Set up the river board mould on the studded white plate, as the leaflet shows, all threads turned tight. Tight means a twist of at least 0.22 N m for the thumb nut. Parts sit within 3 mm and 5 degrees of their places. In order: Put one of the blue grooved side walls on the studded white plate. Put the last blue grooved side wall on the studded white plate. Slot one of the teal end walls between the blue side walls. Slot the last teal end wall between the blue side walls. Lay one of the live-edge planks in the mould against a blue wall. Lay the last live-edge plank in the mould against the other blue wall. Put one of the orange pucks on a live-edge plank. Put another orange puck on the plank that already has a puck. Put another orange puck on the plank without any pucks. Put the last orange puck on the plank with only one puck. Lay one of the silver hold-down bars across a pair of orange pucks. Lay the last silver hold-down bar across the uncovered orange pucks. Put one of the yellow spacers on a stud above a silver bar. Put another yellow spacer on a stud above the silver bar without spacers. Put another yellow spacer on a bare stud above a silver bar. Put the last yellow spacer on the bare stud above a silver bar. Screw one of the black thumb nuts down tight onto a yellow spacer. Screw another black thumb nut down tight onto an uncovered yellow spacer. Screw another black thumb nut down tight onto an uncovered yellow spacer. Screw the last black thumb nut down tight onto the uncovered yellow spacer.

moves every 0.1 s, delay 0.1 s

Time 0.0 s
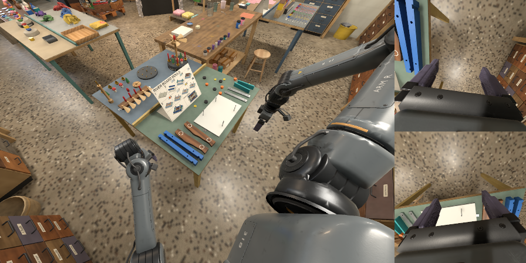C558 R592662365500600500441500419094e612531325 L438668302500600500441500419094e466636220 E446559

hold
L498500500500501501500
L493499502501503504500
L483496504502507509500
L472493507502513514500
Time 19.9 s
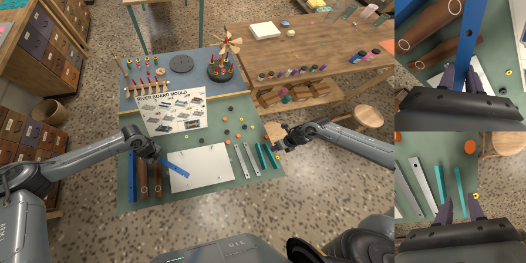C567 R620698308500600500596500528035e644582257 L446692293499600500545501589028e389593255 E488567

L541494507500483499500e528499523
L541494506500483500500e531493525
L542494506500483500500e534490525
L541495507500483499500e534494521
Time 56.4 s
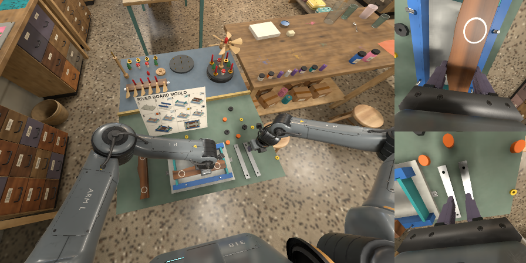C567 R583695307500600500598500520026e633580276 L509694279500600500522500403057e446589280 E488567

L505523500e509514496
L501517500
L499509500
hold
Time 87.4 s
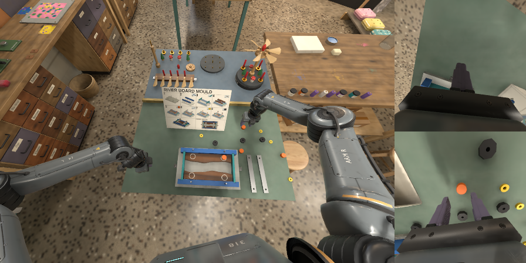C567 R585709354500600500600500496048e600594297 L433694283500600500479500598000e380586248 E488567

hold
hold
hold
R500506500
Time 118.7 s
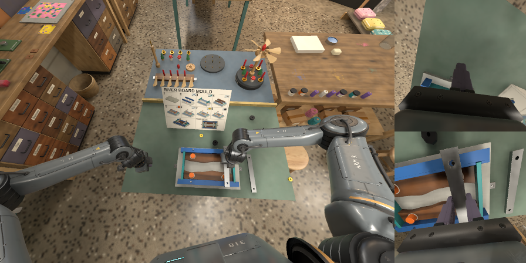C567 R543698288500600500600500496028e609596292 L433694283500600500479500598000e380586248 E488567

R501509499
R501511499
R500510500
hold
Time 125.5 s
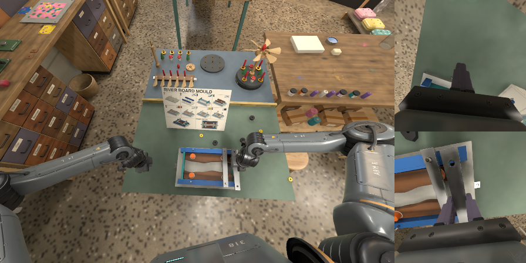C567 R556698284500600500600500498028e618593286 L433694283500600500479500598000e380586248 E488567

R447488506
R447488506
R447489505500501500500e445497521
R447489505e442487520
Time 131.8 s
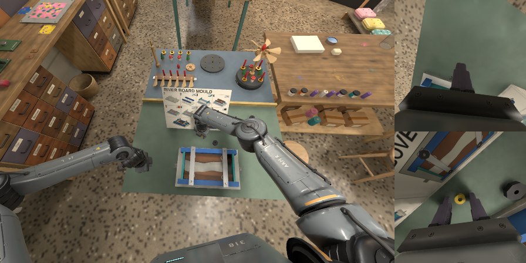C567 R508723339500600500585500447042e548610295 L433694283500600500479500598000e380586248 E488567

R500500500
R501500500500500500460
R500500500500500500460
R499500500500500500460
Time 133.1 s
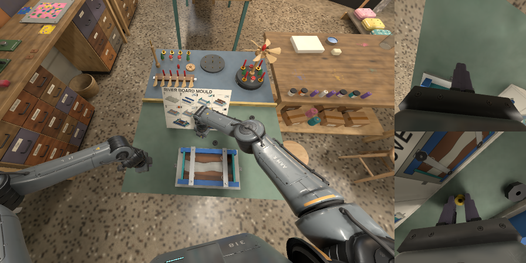C567 R508724339500600500584500446023e547610294 L433694283500600500479500598000e380586248 E488567

R495476489e523481514
R491470477
R486468468
R483469463
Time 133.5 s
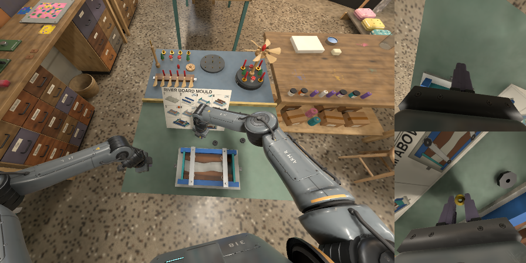C567 R506716335500600500584500446023e556603300 L433694283500600500479500598000e380586248 E488567

R481470461
R482471462
R484475465
R486482470
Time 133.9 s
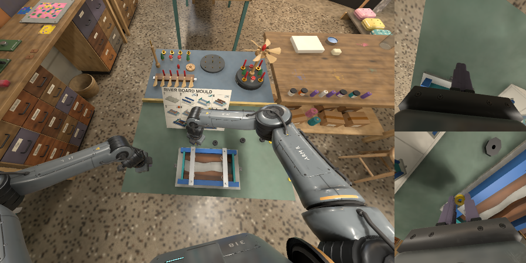C567 R498701317500600500584500446023e562598302 L433694283500600500479500598000e380586248 E488567

R491497481
R496509493
R500510499
hold
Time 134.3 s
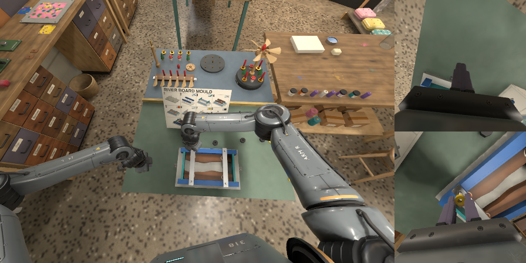C567 R494698309500600500584500446023e560598302 L433694283500600500479500598000e380586248 E488567

hold
R500500500
hold
R499504500
R499509499
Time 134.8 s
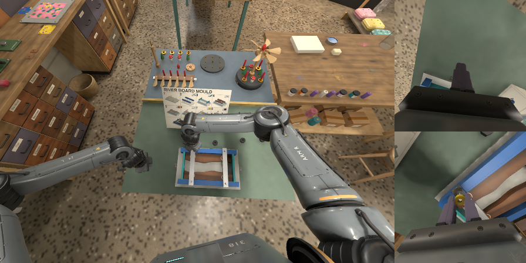C567 R494699309500600500584500446023e560599302 L433694283500600500479500598000e380586248 E488567

R500511499
R500511499
R500510500
R500509500
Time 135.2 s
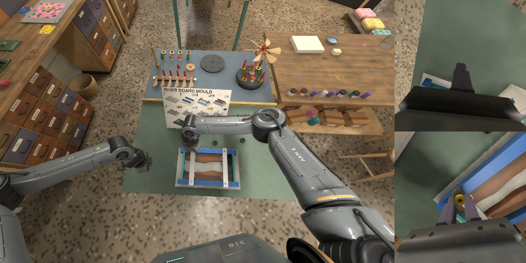C567 R494703308500600500584500446023e559601301 L433694283500600500479500598000e380586248 E488567

hold
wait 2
R500501500500500500519
hold
hold
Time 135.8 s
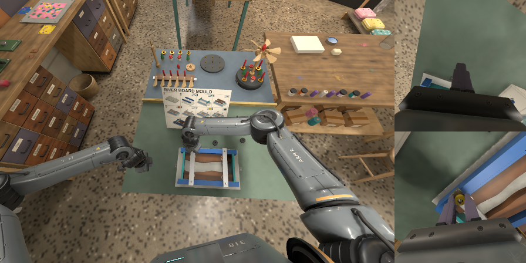C567 R494706308500600500584500446023e559602300 L433694283500600500479500598000e380586248 E488567

hold
hold
hold
R500496501
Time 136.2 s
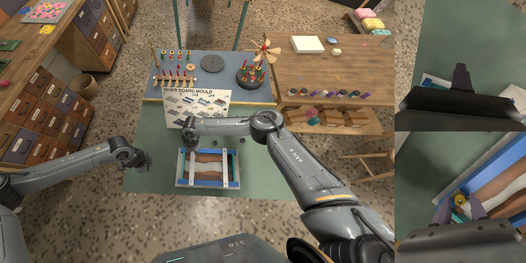C567 R494706308500600500584500446042e559603300 L433694283500600500479500598000e380586248 E488567

R501489501e502491504
R510485503
R525486508
R539492512
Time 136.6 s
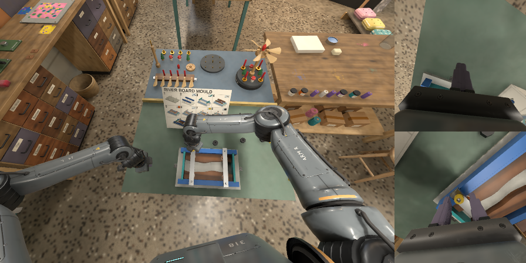C567 R496702309500600500584500446042e561599302 L433694283500600500479500598000e380586248 E488567

R547499515
R550504516
R550506516
R550506516
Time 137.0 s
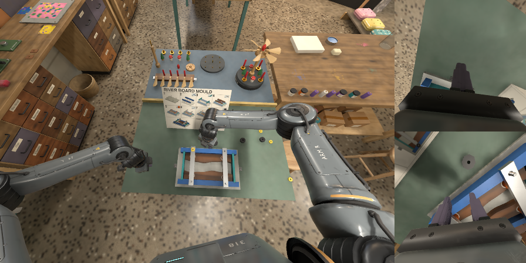C567 R518701316500600500584500446042e578597302 L433694283500600500479500598000e380586248 E488567

R550506516e536492493
R551506515e534491492
R550505516e532493491
R550506516e529495490
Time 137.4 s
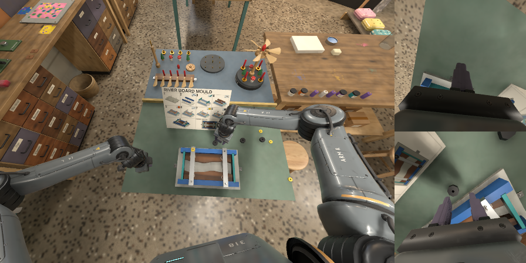C567 R540704323500600500584500446042e595594299 L433694283500600500479500598000e380586248 E488567

R550505517e527494489
R550505516e524495489
R550506516e522496489
R549506516e518498490
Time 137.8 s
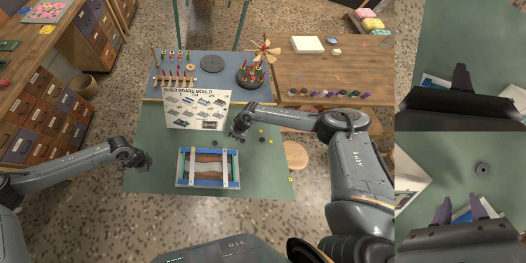C567 R563706330500600499584500446042e607591295 L433694283500600500479500598000e380586248 E488567

R549505516e516496491
R550505516
R550505516
R550506516
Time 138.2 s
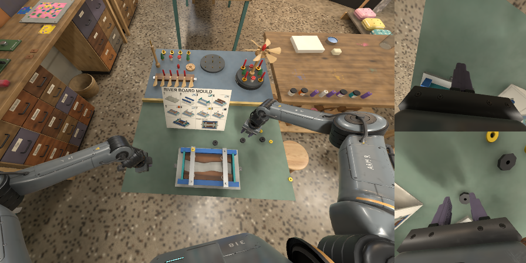C567 R585708338500600500584500446042e614590291 L433694283500600500479500598000e380586248 E488567

R550506516
R548505515
R545505515
R537505512
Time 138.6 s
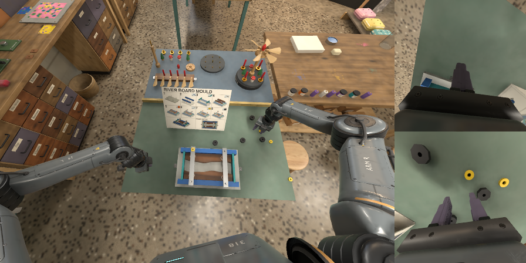C567 R607711345500600499584500446042e616591289 L433694283500600500479500598000e380586248 E488567

R524505508
R513504504
hold
hold
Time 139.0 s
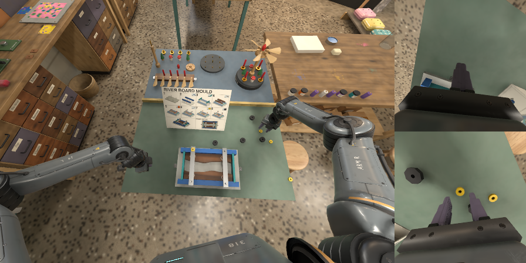C567 R616712348500600499584500446042e613595290 L433694283500600500479500598000e380586248 E488567

hold
R500505500
R500512500
R500519500
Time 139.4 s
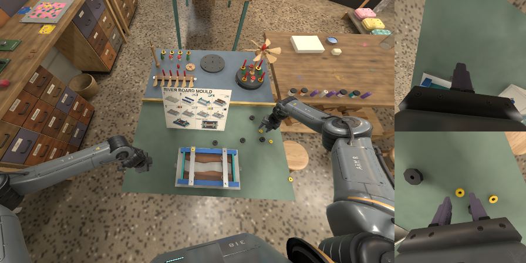C567 R617714348500600500584500446042e612596290 L433694283500600500479500598000e380586248 E488567

R499522500
R500520500
R501514500
R500507501
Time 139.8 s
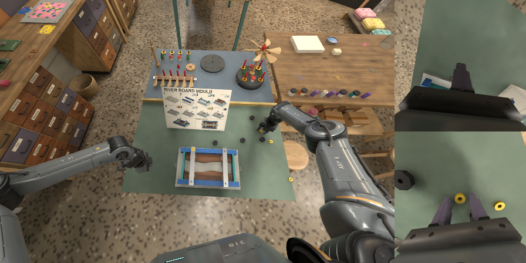C567 R616723348500600500584500446042e605603291 L433694283500600500479500598000e380586248 E488567

hold
hold
R500500500501500500460
R500500500500500500460
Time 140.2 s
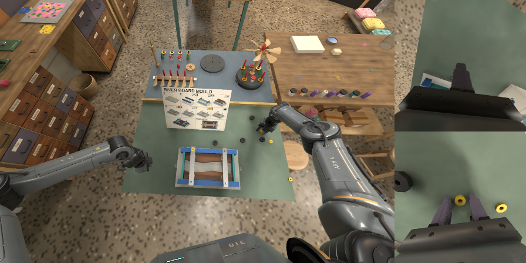C567 R616724348500600500584500446042e603605291 L433694283500600500479500598000e380586248 E488567

R501500500500500500460
R500500500500500500461
hold
hold
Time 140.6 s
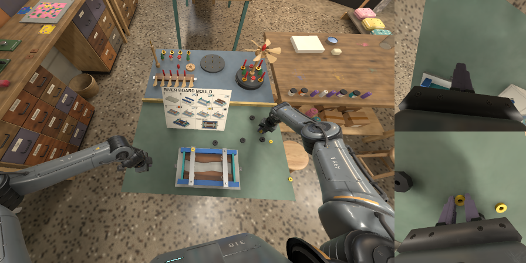C567 R617724348500600500584500446023e603605291 L433694283500600500479500598000e380586248 E488567

hold
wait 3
R499494500
R496487498
R487482492
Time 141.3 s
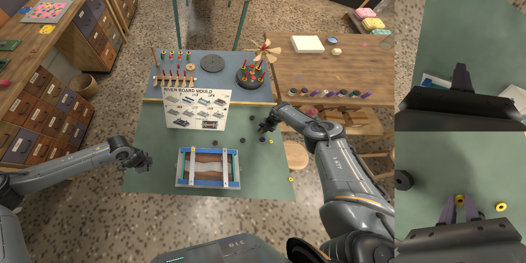C567 R616722348500600500584500446023e604604291 L433694283500600500479500598000e380586248 E488567

R474480484e528472494
R464482479
R458485477
R456487475
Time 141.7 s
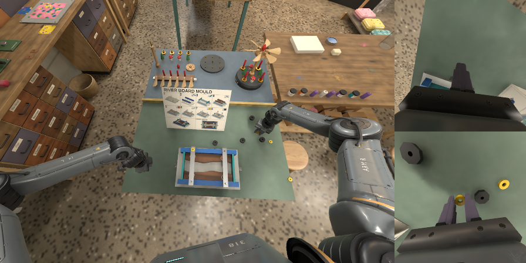C567 R606715342500600500584500446023e615594288 L433695283500600500479500598000e380586248 E488567

R457487475
R457487475
R457486476
R458486476e497495504
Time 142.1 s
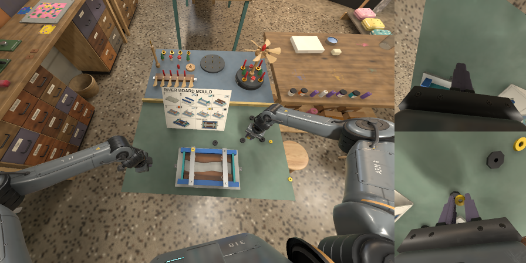C567 R585708330500600500584500446023e620590286 L433695283500600500479500598000e380586248 E488567

R457487476e494496506
R457487475e492499507
R458487475e490500508
R458486476e486501510
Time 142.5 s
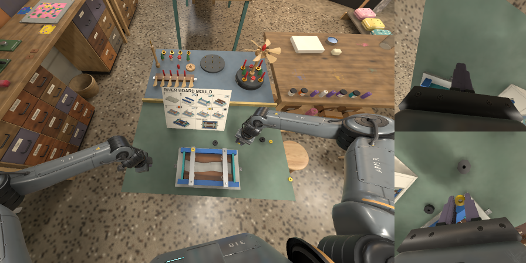C567 R566702319500600500584500446023e618588288 L433694283500600500479500598000e380586248 E488567

R458487477e482501512
R461489478
R466493480
R480502488
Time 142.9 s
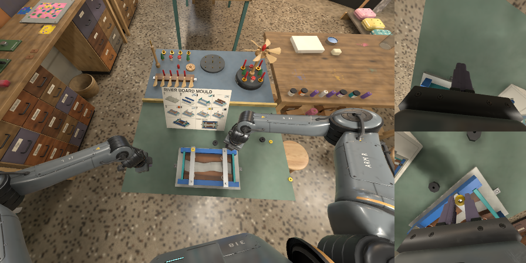C567 R548696309500600500584500446023e611589293 L433694283500600500479500598000e380586248 E488567

R492509496
R499508499
hold
hold
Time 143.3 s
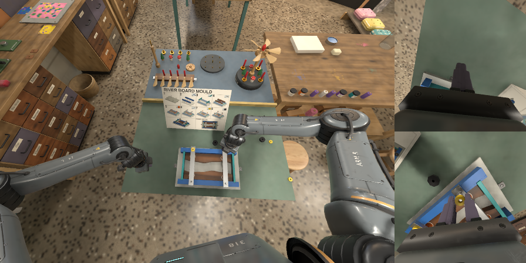C567 R544699306500600500584500446023e606592295 L433694283500600500479500598000e380586248 E488567

hold
R500505500
R500509500
R500511500
R500511500
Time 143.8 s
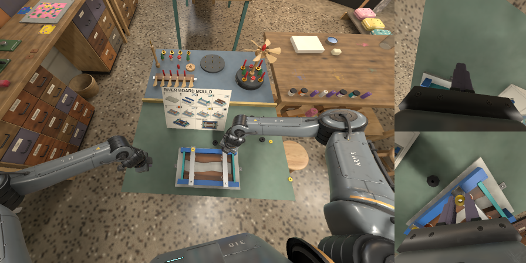C567 R544700306500600500584500446023e606593295 L433694283500600500479500598000e380586248 E488567

R500510500
R500509500
R500505500
hold
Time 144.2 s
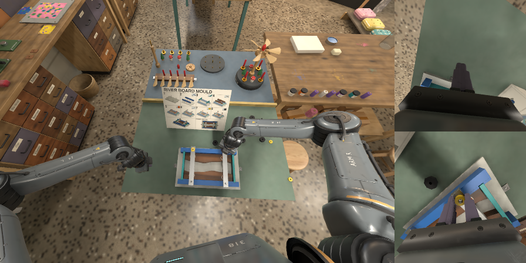C567 R544705306500600500584500446023e605595294 L433694283500600500479500598000e380586248 E488567

R500501500
hold
R500501500500500500519
hold
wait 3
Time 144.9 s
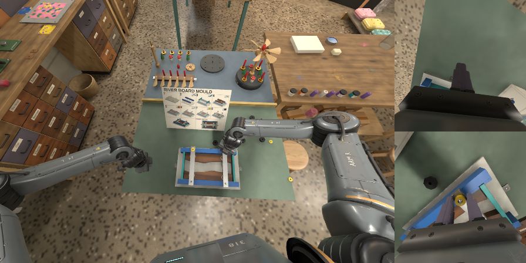C567 R544706306500600500584500446038e605596294 L433694283500600500479500598000e380586248 E488567

hold
R500499500
R501493500
R504487501
R516485505
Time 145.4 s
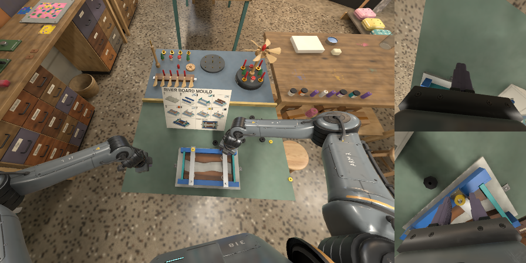C567 R544705306500600500584500446042e605595294 L433694283500600500479500598000e380586248 E488567

R530488508
R542495510
R547504511e529489483
R549508512e526490483
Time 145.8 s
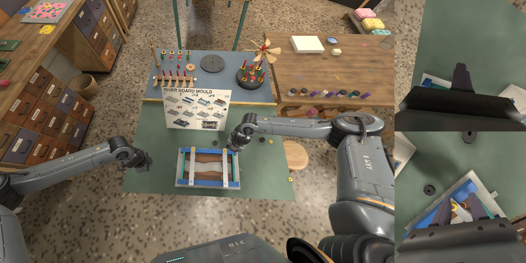C567 R553700309500600500584500446042e615590290 L433694283500600500479500598000e380586248 E488567

R549508513
R550508512
R549508511
R549508512
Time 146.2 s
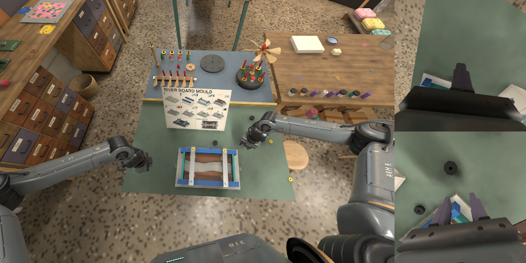C567 R578703315500600500584500446042e625587282 L433694283500600500479500598000e380586248 E488567

R549508513
R549508512
R549507512e506497494
R549507512
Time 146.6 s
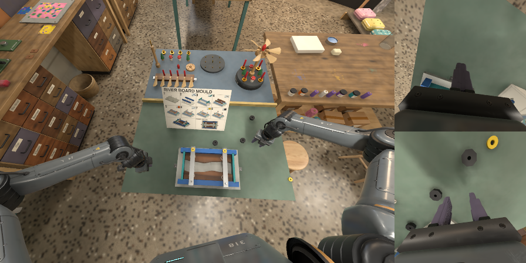C567 R600707320500600500584500446042e631586276 L433694283500600500479500598000e380586248 E488567

R548507513
R546508510
R541507510
R529507507
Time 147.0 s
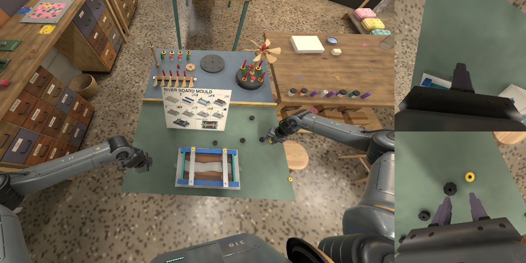C567 R621710326500600500584500446042e632587275 L433694283500600500479500598000e380586248 E488567

R517506504
R507503502
hold
hold
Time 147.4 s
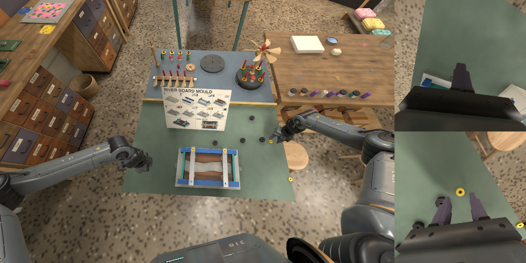C567 R630713328500600500584500446042e631589276 L433694283500600500479500598000e380586248 E488567

hold
R500505500
R500512500
R499519500
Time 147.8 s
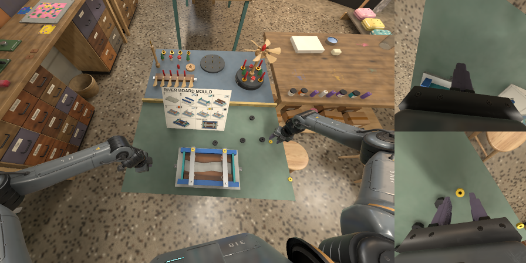C567 R630714328500600500584500446042e630590276 L433694283500600500479500598000e380586248 E488567

R499523500
R500520500
R500514500
R500507500
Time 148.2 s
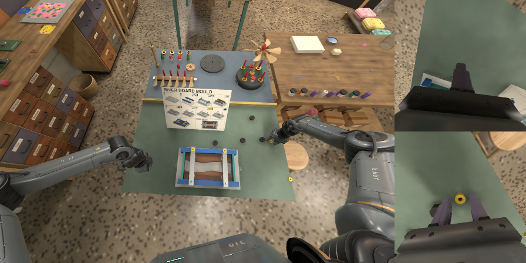C567 R630723328500600500584500446042e626596278 L433694283500600500479500598000e380586248 E488567

hold
hold
R500500500500500500460
R500500500500500500460
R500500500500500500460
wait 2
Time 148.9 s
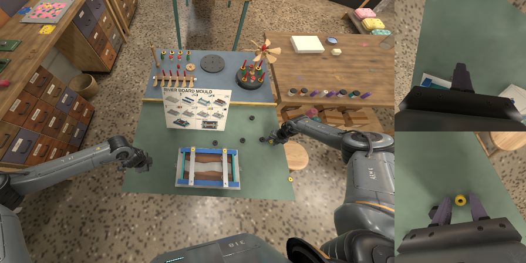C567 R630724328500600500584500446042e625597279 L433694283500600500479500598000e380586248 E488567

R500500500500500500469
hold
hold
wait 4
R500493500
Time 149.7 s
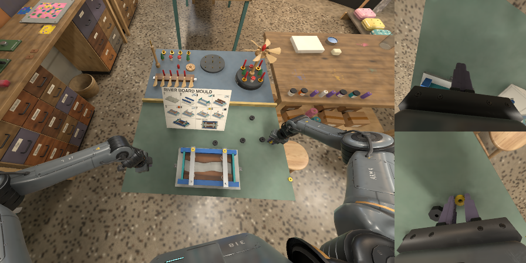C567 R630724328500600500584500446022e625597279 L433694283500600500479500598000e380586248 E488567

R497486498
R486481489
R474480479e519479488
R465484473
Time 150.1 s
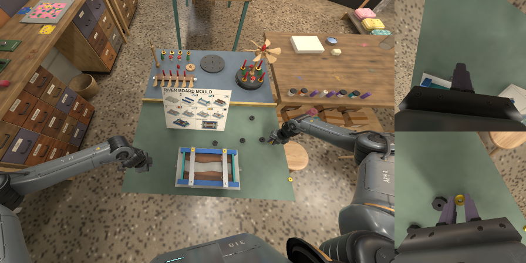C567 R626718324500600500584500446022e629593276 L433694283500600500479500598000e380586248 E488567

R461488470
R459489468
R459490468
R459490468
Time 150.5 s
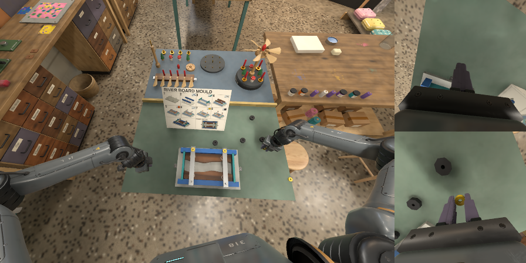C567 R609712311500600500584500446022e636586270 L433694283500600500479500598000e380586248 E488567

R459490468
R459490468e499498502
R459490468
R459490469
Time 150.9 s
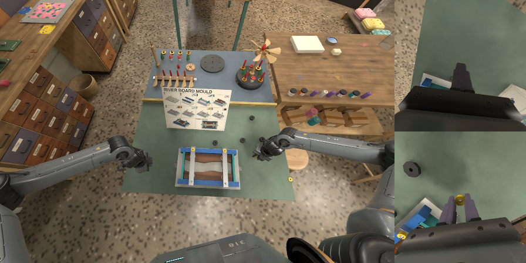C567 R591707297500600500584500446022e637586269 L433694283500600500479500598000e380586248 E488567

R459490467
R459490467
R459490468
R459490469e479511522
